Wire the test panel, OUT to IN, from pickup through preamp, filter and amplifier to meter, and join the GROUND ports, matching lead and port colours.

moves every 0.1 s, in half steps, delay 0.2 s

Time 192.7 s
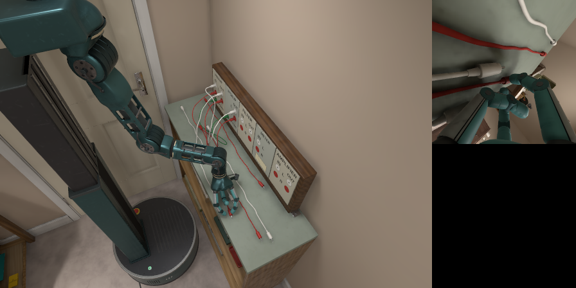C550 R509748367520565426516424437029t500530607i518510653m485509652e437679408

Ri486492496
Ri493496498m502499500
R492516497i492496498m503498501
Ri488493498m510494500
Ri481489490m517490492
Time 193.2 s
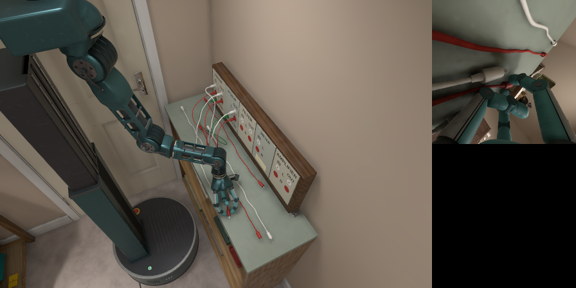C550 R509750367521564426515423438028t500530607i516509653m484509652e438679408

hold
R494520496504500505500
hold
hold
hold
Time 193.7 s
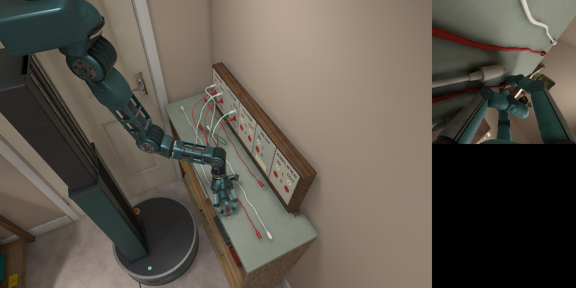C550 R509749367520563425515423438022t500530607i512507652m487508652e438679408

hold
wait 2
R494514501
R494510501
R494504501
R494498501
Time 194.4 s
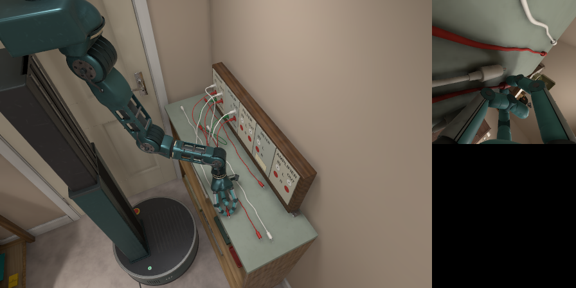C550 R509749367520564426516423438022t500530607i512507652m487507652e438679408

R494490501
R496480500
R500484500t500500499
hold
hold
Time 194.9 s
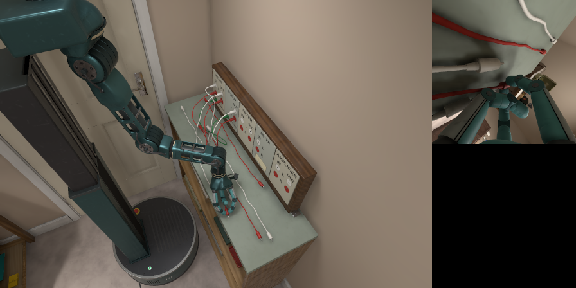C550 R508747367519565426517424437021t500530607i511506652m488507652e437679408

hold
hold
hold
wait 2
R503500501
hold
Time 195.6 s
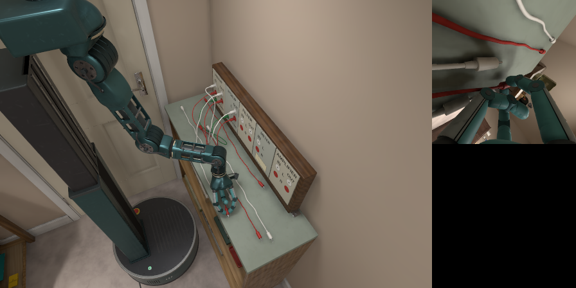C550 R508746367519565426517424437021t500530606i511506652m488507652e437679408

hold
hold
R498482505500498500500
R497464517500494500500
R497454541500480500500
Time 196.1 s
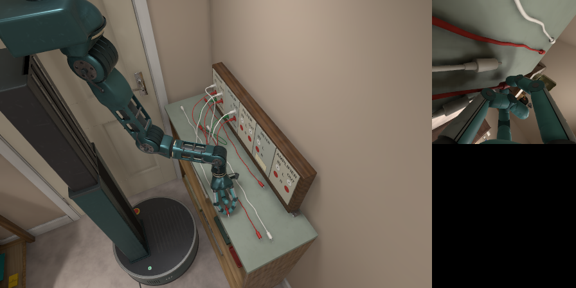C550 R508746367519565426517424437021t500530606i511506652m488507652e437679408

R497456561500466500500
R498464578500454500500
R499470586500448500500
R501474590500444500500
R503476589500444500500
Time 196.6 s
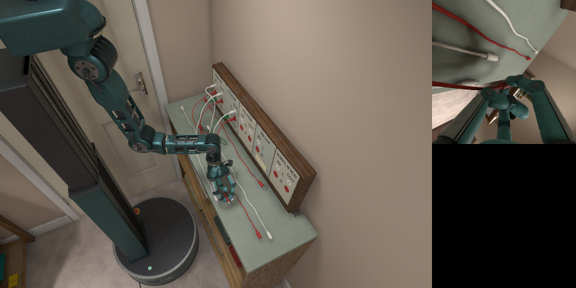C550 R508737379535565433530424442021t500530606i511506652m488507652e428681410

R502478587500444500500
R502476587500444500500
R503476589500444500500
R505476588500444500500
R506476587500442500500
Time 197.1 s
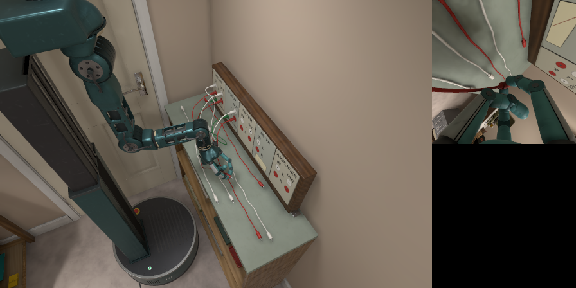C550 R509730403563565458554424463021t500530606i511506652m487507652e417682411

R506476585500442500500
R506476585500444500500
R508474586500444500500
R508474586500444500500
R510476585502446499500
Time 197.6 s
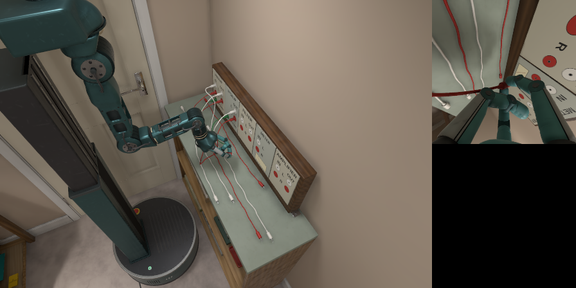C550 R511723429576565497565424498021t500530606i511506652m487507652e417682411

R516482579501452502500
R525488570501458502500
R532496551500472500500
R532502532
R519502513500496500500
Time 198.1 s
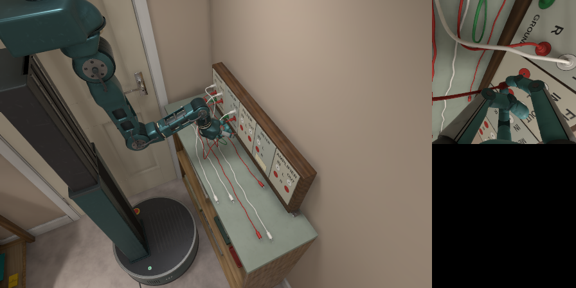C550 R514718448571566527561424523021t500530606i511506652m487507652e424681414

R508500503
hold
hold
hold
R500500500
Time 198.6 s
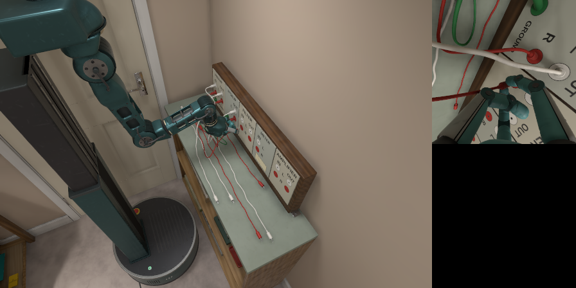C550 R519719452569565531560424527021t500530606i511506652m487507652e429681416

hold
R502500504503500497500
R504500505504498494500
R507500506502498495500
R509500505
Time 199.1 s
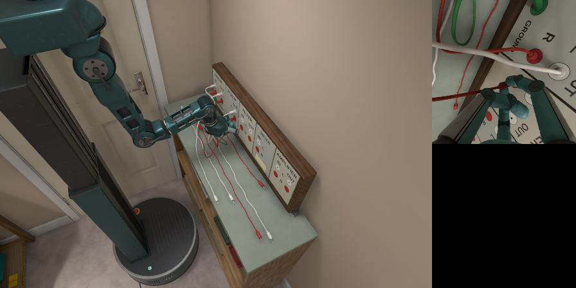C550 R519719453569565532559424527021t500530606i511506652m487507652e429681416

R510498507
R509500505
R508500503
R505500502
hold
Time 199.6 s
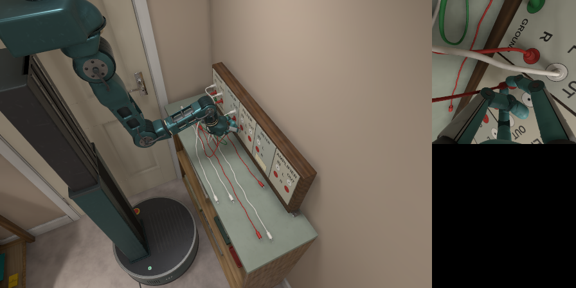C550 R521718454571563533557422526021t500530606i511506652m487507652e430680416

hold
hold
R508500503
R511500504
R513500505
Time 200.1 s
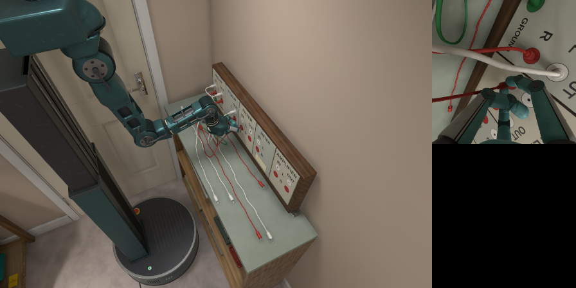C550 R521718454571563533557422526021t500530606i511506651m487507652e430680417

R514500507
R514500507
R509500505
R506500504
R503500503
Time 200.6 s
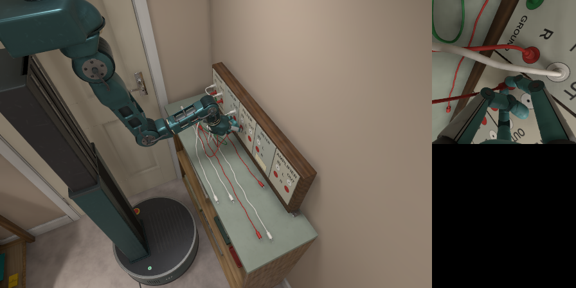C550 R523718455570563533557422526021t500530606i510506651m487507652e432680417

hold
hold
Rt500499499i503502498m496503500
Rt500499500i509505499m493504500
Ri510505499m491505500
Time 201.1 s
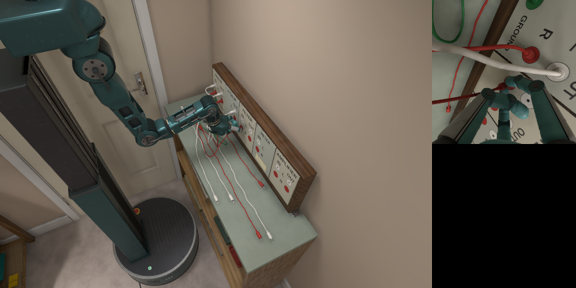C550 R523718455571563533557422526021t500530606i510506651m487508652e431680417

Rt500500501i511507500m494503500
Ri503502502m500500501
Ri499499503m504498501
Ri496498502m505497500
hold
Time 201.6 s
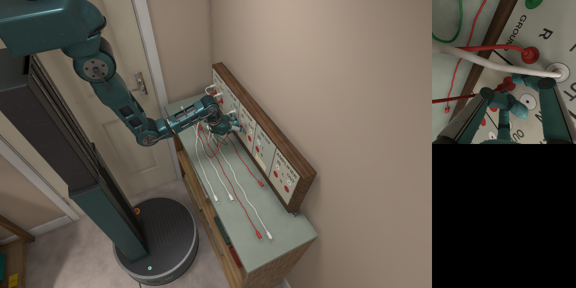C550 R523718455571563533557422526035t500529606i521512651m480512653e432680417

Ri498499500m501499499
hold
Rm499500500
hold
Ri500500501
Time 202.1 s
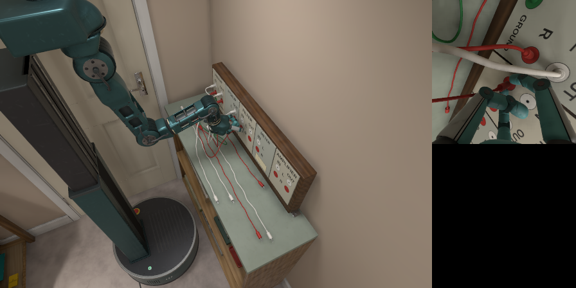C550 R523718455571563533557422526029t500529606i518510652m484509652e432680417

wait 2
R491502495
R478502490
R470502487499502503500
R470502487
R481502491499502503500
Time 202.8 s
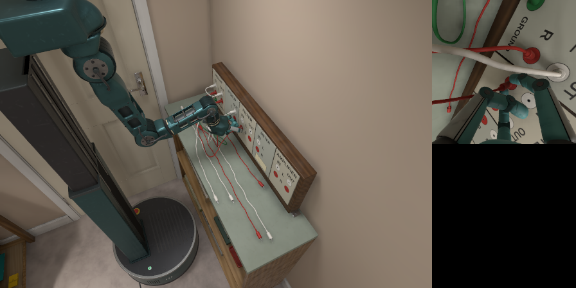C550 R521719454571563533557422526029t500529606i518510653m483510652e430680416

hold
hold
hold
Ri498499499m503498500
Ri487492497m512493498
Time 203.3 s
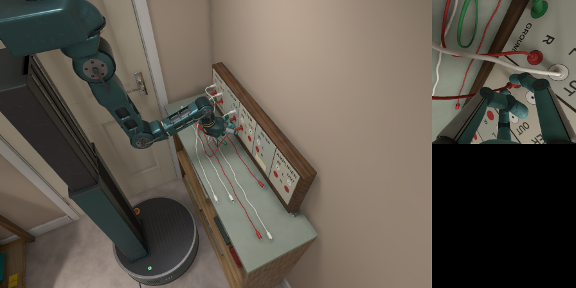C550 R517719452570564531559423526029t500529606i518510653m483510652e427681415

Rm513493497
Ri490494498
Ri492495497m509495497
R500500500i487493494m513492494
Ri484491492m516491492
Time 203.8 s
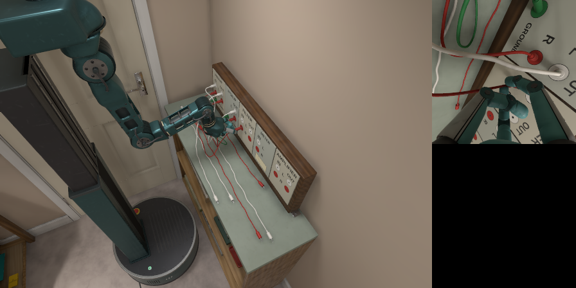C550 R517719452570564531559423526017t500529606i509505652m491505652e427681415

Rt500500499i483490490m518490489
Ri481489487m520489486
Ri480489486
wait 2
R505500502
R511498506
R517496508
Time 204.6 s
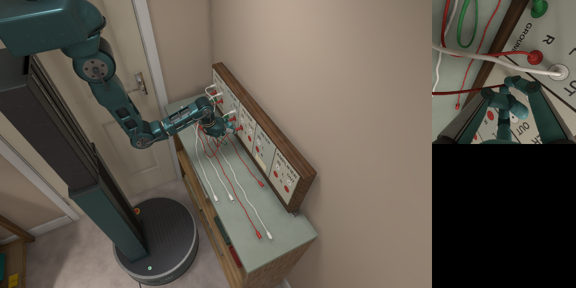C550 R517719452570564531559423526015t500529605i508505653m492505653e427681415

R522496510t500500502i493496495m507496495
R528496514t500500501i490494492m511494492
R533496514t500500499i486492490m514492490
Ri483490488m517490488
Ri483490489m518490488
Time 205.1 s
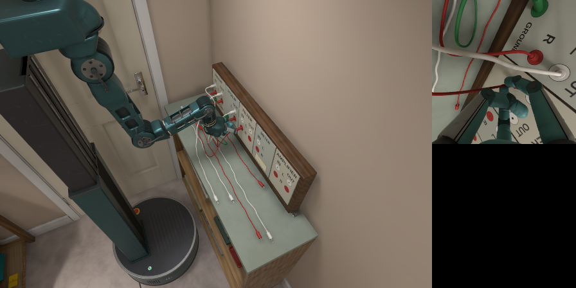C550 R518719453569565531560424527015t500529607i508505651m492505651e429680416

R516498506i484491491m517490490
R509498505
R503500503
R500500500
R500500500
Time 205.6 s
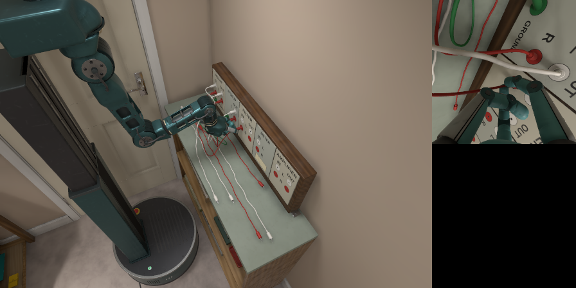C550 R519719453570565531559424526015t500529605i508505651m492505651e429681416

Rt500500502i494497498m506497498
Ri490494496m510494496
Rt500500499i486492494m513492494
Ri497498496m503498496
Rt500500499i504502498m496503498
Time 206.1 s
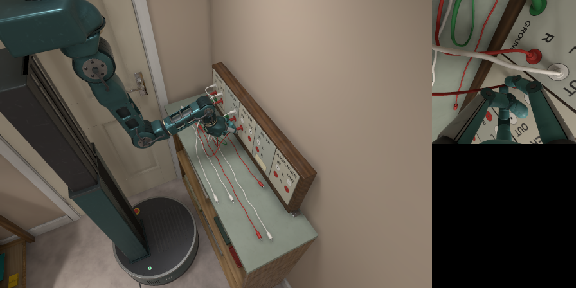C550 R518719453570564531559423526016t500529606i509505653m491505653e428681416

Ri510506499m490506499
Rt500500501i510506499m490506499
Ri507504501m493504501
Rt500500501i500500501m501500501
Ri496498501m504498501
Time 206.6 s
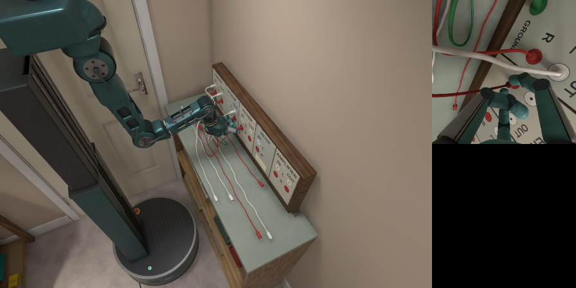C550 R519719453570564531559423526031t500529605i518511651m482511651e428681416

hold
Rm503498500
hold
hold
hold
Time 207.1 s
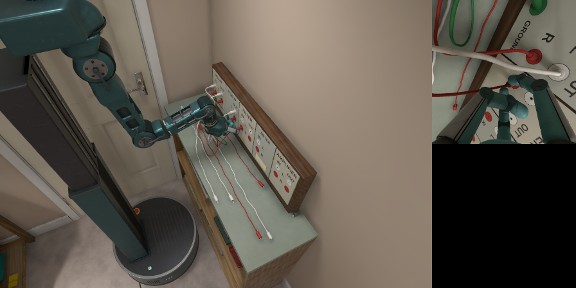C550 R519719453570564531559423526025t500529606i514508652m486508652e428681416

hold
R498500501
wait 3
R489482494i499500501
R478466486500502500500
R468462464500516500500
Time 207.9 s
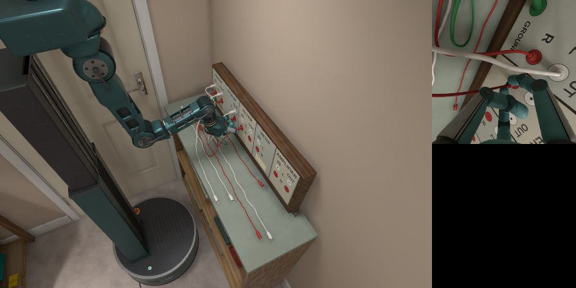C550 R518719453570564531559423526024t500529606i514508652m486508652e428681416

R466470443500532500500
R467488427500546500500
R473506420500554500500
R476522418500558500500
R477530420500560500500
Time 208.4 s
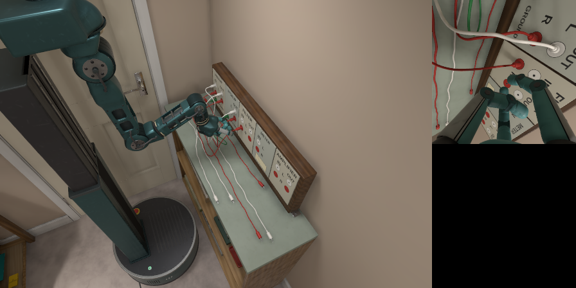C550 R511712440575564514563423511024t500529606i514508653m486508652e418682412

R477536420500560500500
R475540421500560500500
R477542420500560500500
R478540422500558500500
R480540421500558500500
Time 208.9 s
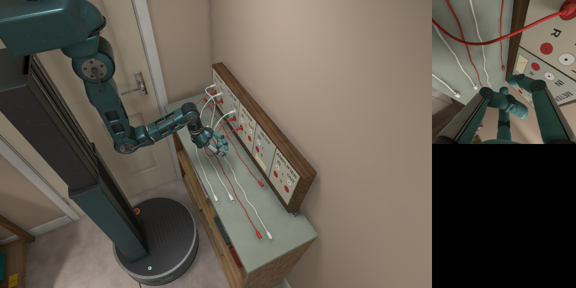C550 R505720420573565478562424480024t500529606i514508653m486508652e412682410

R480540421498560501500
R480540421498560501500
R482540420500558500500
R482544427500554500500
R485548439500546500500
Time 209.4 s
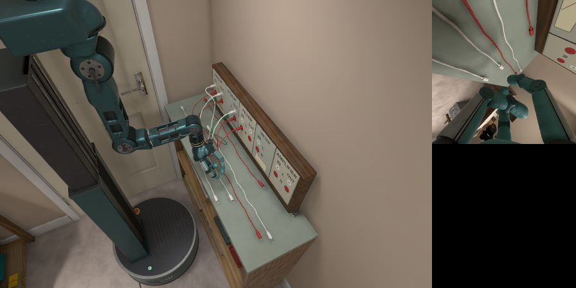C550 R499730398552564443543423453024t500529606i514508653m486508652e412682410

R491546460500530500500
R495542480500514500500
R498526495
hold
hold
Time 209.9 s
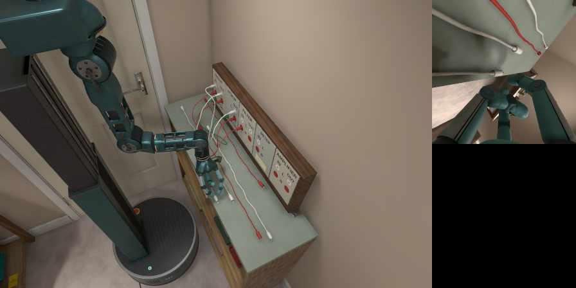C550 R495742385530564429525423441024t500529606i514508653m486508652e417682411

hold
hold
R505514496500506500500
R510530493503512501500
R510534493503512501500
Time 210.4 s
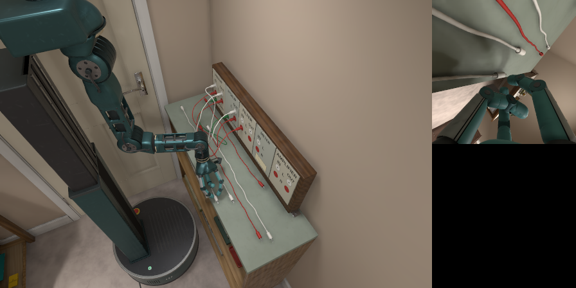C550 R495743384530564429525423441024t500529606i514508653m486508652e417682411

R505532498
R500526500500502500500
R500518500
R498518501m500500501
Ri501501501m501500501
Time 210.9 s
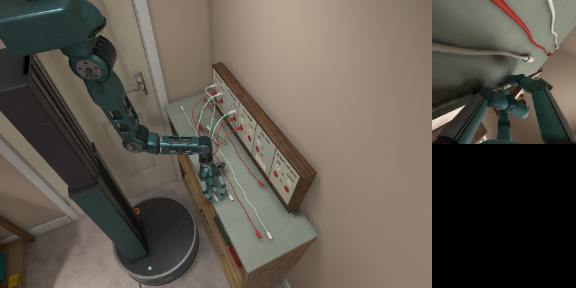C550 R497749383525564428521424439024t500529606i513508652m486508652e422681411

Ri502501501
Rm502499501
Ri491495498m510494499
Ri481489488m519489489
hold
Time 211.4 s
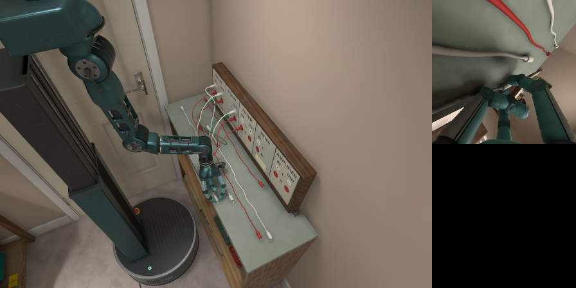C550 R497749383525564427520423440025t500529606i514508652m485509653e423681411

hold
hold
hold
hold
hold
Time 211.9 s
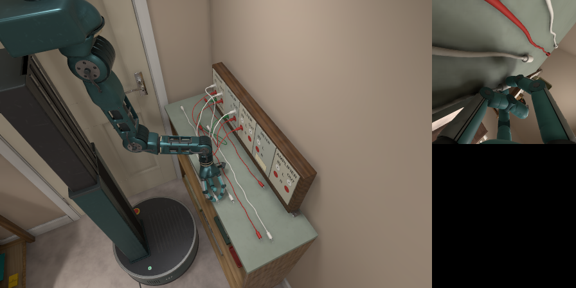C550 R497749383525564427520423440021t500529606i511506651m487508652e423681411

hold
hold
hold
R496514500
R496508500
R496504500
